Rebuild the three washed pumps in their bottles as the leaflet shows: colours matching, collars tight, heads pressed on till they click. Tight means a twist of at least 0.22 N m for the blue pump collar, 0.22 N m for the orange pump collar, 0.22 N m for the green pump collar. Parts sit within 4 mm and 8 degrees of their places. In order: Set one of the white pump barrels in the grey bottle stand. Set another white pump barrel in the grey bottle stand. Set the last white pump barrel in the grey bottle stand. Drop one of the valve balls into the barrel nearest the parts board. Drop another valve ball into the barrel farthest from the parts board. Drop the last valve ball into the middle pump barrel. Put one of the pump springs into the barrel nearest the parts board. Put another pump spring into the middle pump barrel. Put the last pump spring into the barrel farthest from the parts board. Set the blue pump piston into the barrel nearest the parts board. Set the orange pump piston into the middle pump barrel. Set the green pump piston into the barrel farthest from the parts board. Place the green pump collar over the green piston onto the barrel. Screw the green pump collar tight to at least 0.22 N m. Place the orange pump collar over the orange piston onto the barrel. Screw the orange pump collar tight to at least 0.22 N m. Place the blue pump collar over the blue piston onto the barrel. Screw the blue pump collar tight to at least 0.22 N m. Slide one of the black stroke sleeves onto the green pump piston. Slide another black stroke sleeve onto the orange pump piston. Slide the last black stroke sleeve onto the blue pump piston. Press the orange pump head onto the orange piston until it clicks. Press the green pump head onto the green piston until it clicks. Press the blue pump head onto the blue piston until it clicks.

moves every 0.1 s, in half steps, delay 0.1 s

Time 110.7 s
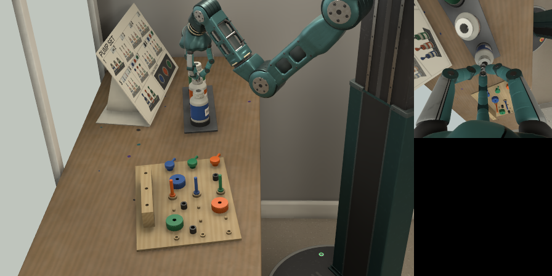C534 R477725680500600499556499417011t500486652i512507652m489506652e529710639

R495514574503518500500
R496520542503510500500
R499516519502504501500
R500508507502502501500
hold
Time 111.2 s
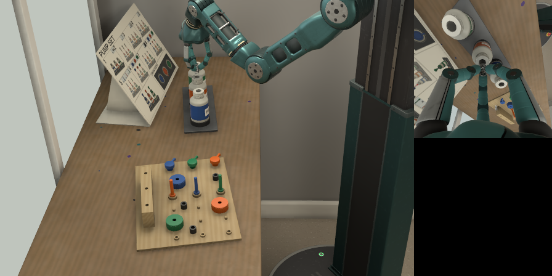C534 R476728698500600499543499409011t500486652i512507652m489506652e527704647

hold
hold
hold
hold
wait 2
R500508500
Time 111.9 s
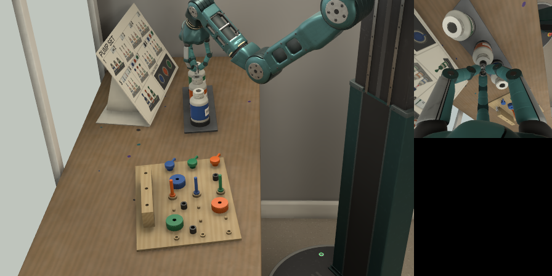C534 R476728698500600500542500409011t500486652i512507652m489506652e527704647

R500516497i490493494m510493494
R500522497i490493494m510493494
R500522500i490493494m510493494
R500514500i490493494m510493494
Ri490493494m510493494
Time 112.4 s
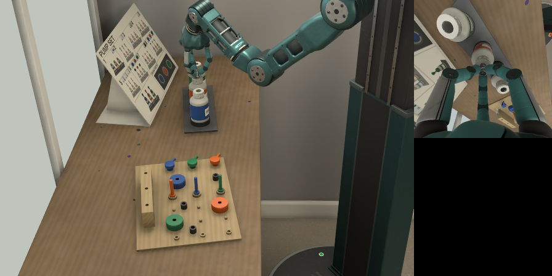C534 R476733698500600500542500409011t500486652i512507652m489506652e529706645

Ri490493494m510493494
Ri490493494m510493494
R500500500i490493494m510493494
R500508500i490493494m510493494
R500516500i490493494m510493494
R501512498i490493494m510493494
R501506498t500506497i493494496m508495495
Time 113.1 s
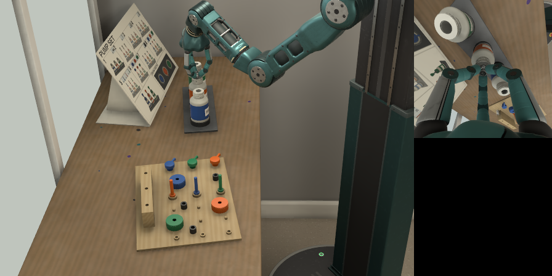C534 R475735698500600500542500409011t500486652i512507652m489506652e529707645

Rt500502499i497498499m502498499
Rt500499500i501500500m499500500
Rt500499500i501501500m499501500
R500504500t500498500i502501500m498501500
Rt500498500i503501500m498501500
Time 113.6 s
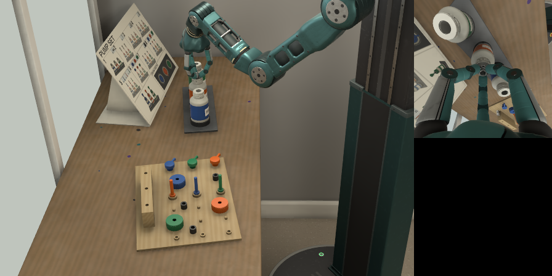C534 R476735698500600500542500409013t500485652i513507652m488507652e529707645

Rt500496500i504502500m496502500
Rt500496500
Rt500498500i504502501m496502501
Ri504502501m496502501
Rt500501500m496502502
